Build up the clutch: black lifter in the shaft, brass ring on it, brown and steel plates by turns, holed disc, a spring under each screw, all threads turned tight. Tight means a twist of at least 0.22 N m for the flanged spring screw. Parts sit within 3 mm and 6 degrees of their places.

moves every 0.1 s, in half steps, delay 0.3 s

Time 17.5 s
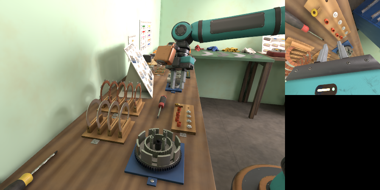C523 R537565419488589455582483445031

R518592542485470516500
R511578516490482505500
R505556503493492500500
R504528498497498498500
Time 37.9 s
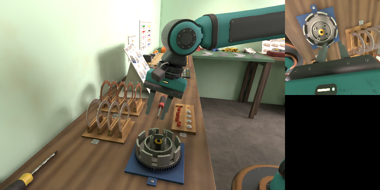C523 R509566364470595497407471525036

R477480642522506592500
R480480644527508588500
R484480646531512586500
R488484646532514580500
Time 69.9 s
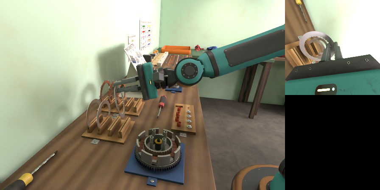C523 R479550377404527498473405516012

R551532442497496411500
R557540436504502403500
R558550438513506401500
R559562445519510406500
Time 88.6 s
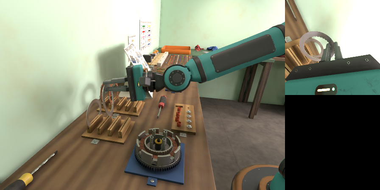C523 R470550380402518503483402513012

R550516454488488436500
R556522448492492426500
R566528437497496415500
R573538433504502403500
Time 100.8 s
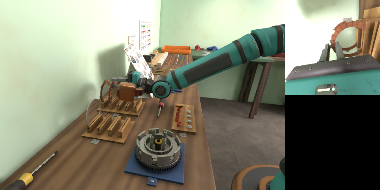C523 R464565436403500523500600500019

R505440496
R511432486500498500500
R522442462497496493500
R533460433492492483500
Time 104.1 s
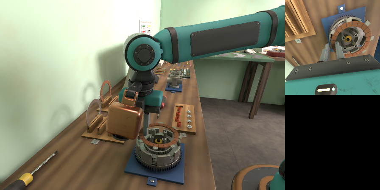C523 R499577353500600500597500477019

hold
hold
R502498501501500498511
hold
hold
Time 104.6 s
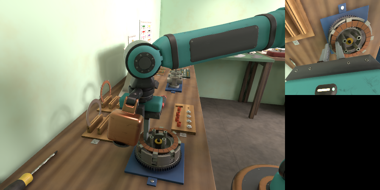C523 R500581353500600500597500477019

hold
hold
hold
R503478499
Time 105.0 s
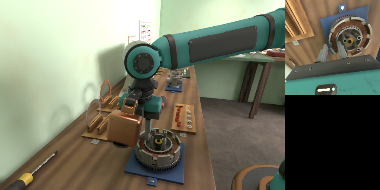C523 R499581353501600501597499477030

R502460501499502502500
R497444505497504505500
R491442511495512508500
R478456519490530520500
R467474526482550532500
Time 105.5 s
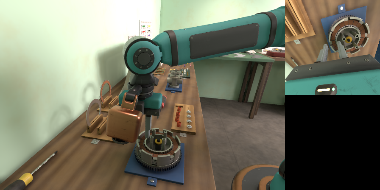C523 R499577353500600500597500477030

R460486529474566541500
R460492529468576544500
R461494528463580543500
R461496528460580541500
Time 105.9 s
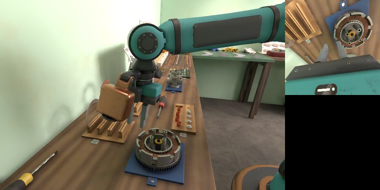C523 R495570357487599494590509457030

R461496528455578540500
R462496530452576538500
R462496530448574538500
R464494531446574537500
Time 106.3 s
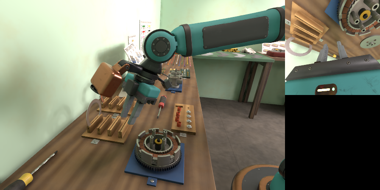C523 R488570361459590486557513419030

R464496531442572536500
R465496532439568537500
R466496535436566538500
R468494536434564537500
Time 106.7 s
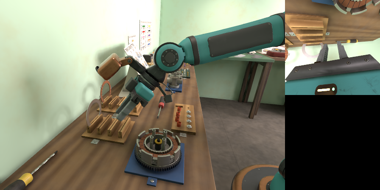C523 R480570366434574485514492401030

R468494536432560537500
R468494536432556537500
R468494536433552538500
R471496534435546539500
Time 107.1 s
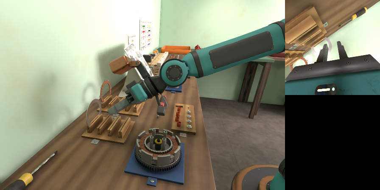C523 R474569372415552490481454413030

R472494532434542541500
R471494534431540546500
R469494537431538546500
R470496540435534547500
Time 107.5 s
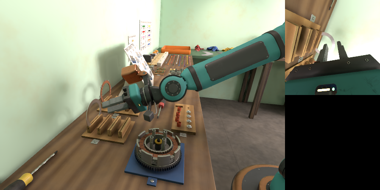C523 R468569378404529502474419447030

R471496538450526537500
R475498536470518526500
R481498526484510514500
hold
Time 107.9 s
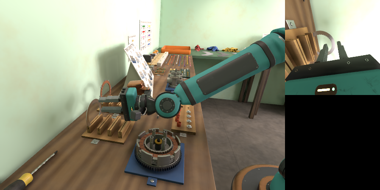C523 R462568384402506516492401490030

R498498506499502502500
hold
R502498501
hold
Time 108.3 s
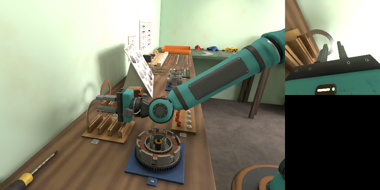C523 R459568388402500522500400500030

R497496501
R491498504
R482498505
R480500506
R480496506
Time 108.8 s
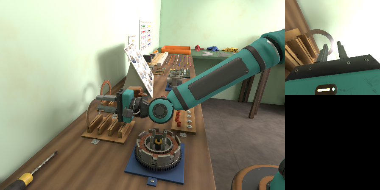C523 R459568388402500522500400500030

R482496505
R488496504
hold
hold
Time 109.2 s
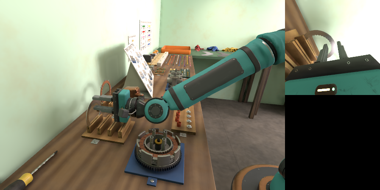C523 R455569389402500522500400500030

R502496501500500500470
hold
hold
hold
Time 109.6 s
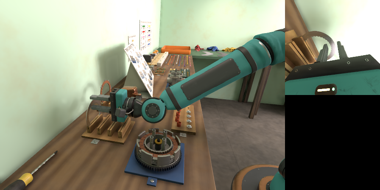C523 R453569390402500522500400500030

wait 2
R503480502
R503458502
R507428500497498501500
R512412496494496498500
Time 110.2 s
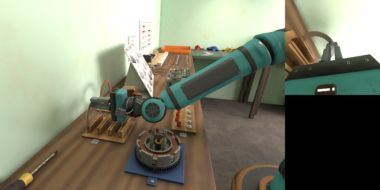C523 R453569390402500522500400500012

R530412479487484487500
R551422461477470473500
R570450445469462452500
R580478437467462436500
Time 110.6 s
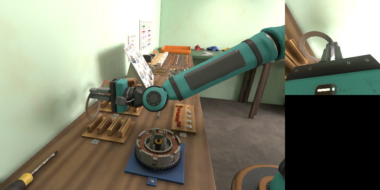C523 R454558389402501521499400502012

R578500436472470428500
R573512440479478428500
R569516447485484429500
R574524443490490423500
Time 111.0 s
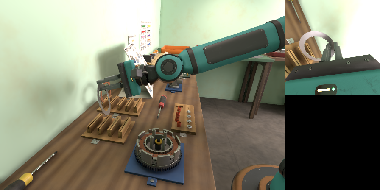C523 R465550380405530498470406516012

R582528434493494413500
R592536426502500404500
R598542427509506399500
R597556433516510404500
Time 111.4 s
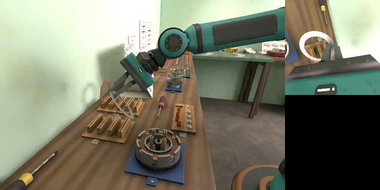C523 R478553369427567485431430519012

R588572442521510411500
R569576458519508432500
R541566476513504456500
R520542491
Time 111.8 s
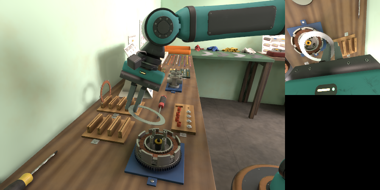C523 R494561357475596492405477520012

R508520498
hold
hold
hold
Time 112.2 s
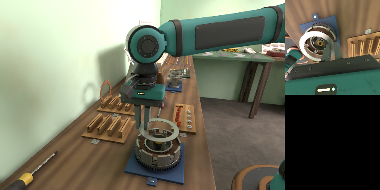C523 R501572353499600500402499522012

R502506501
R503512502
R503524502
R503530502
R502532501
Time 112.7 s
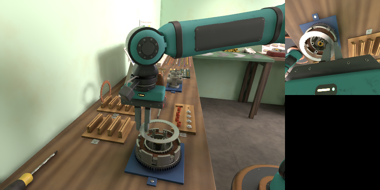C523 R501573353499600500402499522012

R502528501
R502516501498500499500
hold
hold
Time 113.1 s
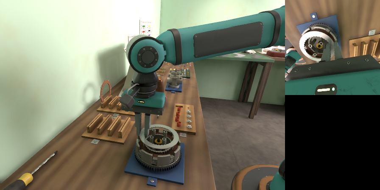C523 R501578353500600500402499522012

hold
R504496500500500500512
hold
hold
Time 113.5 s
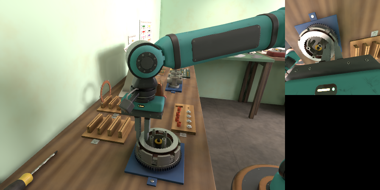C523 R501580353500600499402500522012

R502498501
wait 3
R502480501
R501462503500500500512
R499442509501500503500
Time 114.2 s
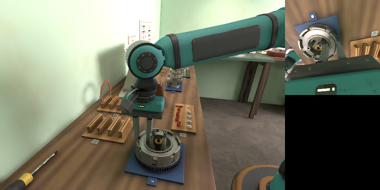C523 R501580353500600499402500522024

R494438517500494507500
R482450543500478519500
R468466565501458529500
R463482578506440539500
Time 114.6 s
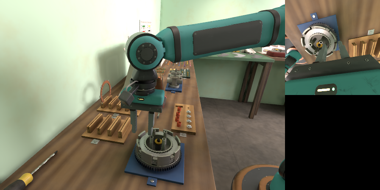C523 R500574354499600500402500522036

R462490575512428545500
R463494569519422548500
R464494567527422548500
R464496567535424546500
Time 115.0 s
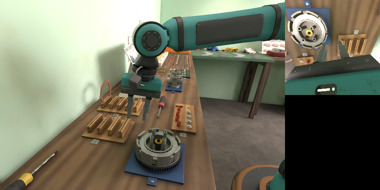C523 R495569364483598498402483496036

R466496569539426546500
R468496570546428543500
R468494570550430544500
R468494570557434541500
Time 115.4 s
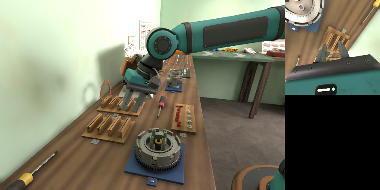C523 R488568376457590499423463449036

R466494569561438541500
R469494568566442537500
R469494568569446537500
R471494569573450534500
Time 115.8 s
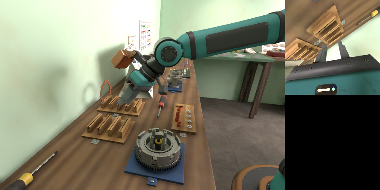C523 R482568387436577502462470413036

R473494566576456534500
R476492561572462529500
R477492552568468524500
R480494551564474522500
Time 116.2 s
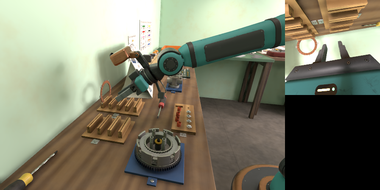C523 R476567399419559506496506400036

R477494554572476522500
R478492557578476523500
R478492557576480522500
R480492554573486520500
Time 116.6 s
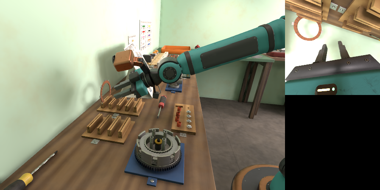C523 R472567409410542511511547412036

R479492555574490518500
R479492560581492518500
R476492568583496519500
R472494577578502516500
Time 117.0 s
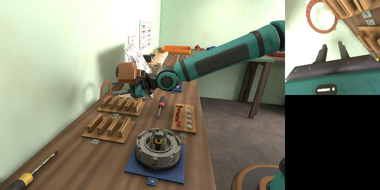C523 R467566418404524515512582444036

R474494576561504512500
R478494562538506507500
R489496540
R495498518
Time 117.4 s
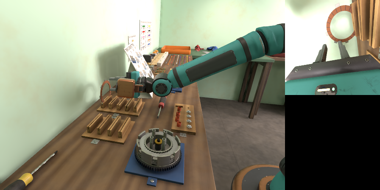C523 R463565430402505520503599489036

hold
hold
hold
R494496501
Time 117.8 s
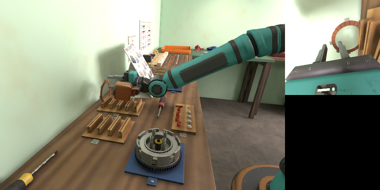C523 R460565437402501522501600500036

R486498503
R478498505
R478500505
R481498504502500501500
R483498504
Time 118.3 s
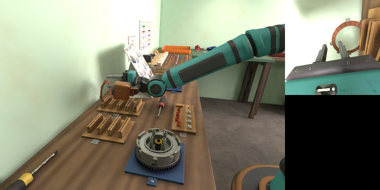C523 R458565437403501522501600500036

R489496502
hold
hold
R503498499500500500464
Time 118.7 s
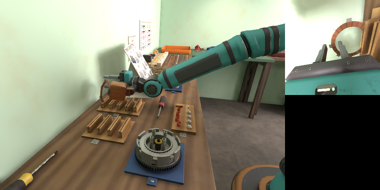C523 R454565438403500522500600501036

hold
hold
R502496501
hold
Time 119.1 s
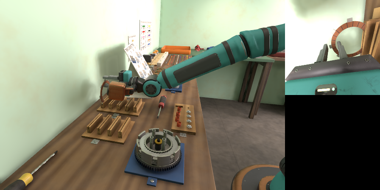C523 R454565438403500522500600501021

hold
R503480499
R503460499
R505434496499500502500
R509418489499498502500
R522416469495496497500
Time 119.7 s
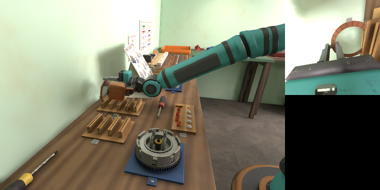C523 R454565438403500522500600501019

R534426446491494487500
R546448420484494473500
R551472404479494458500
R555492395475494449500
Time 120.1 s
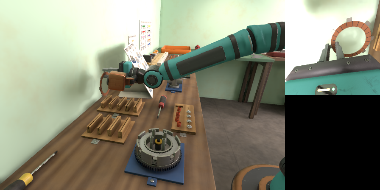C523 R455553437402500521500600500019

R557504387476492445500
R558510383475492442500
R556514377476492440500
R559516376478494437500
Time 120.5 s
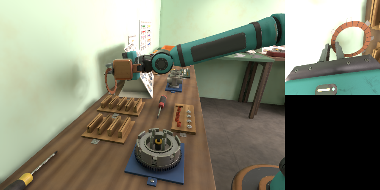C523 R463546421404523517521597489019

R561520378481494436500
R561522378485494434500
R562524379486494432500
R564528377488496429500
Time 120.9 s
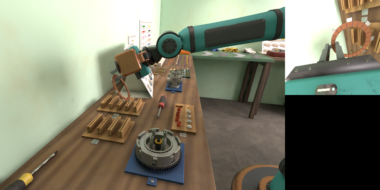C523 R473549401418556508554581478019

R567530375491496428500
R569536376497496427500
R568546382500494429500
R560564401502494437500
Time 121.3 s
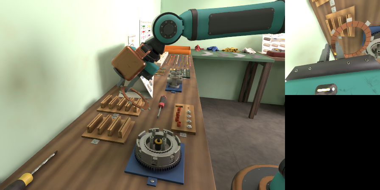C523 R484553380446584500581552474019

R547578421503494450500
R533572452502496466500
R516556475
R507530493500500493500
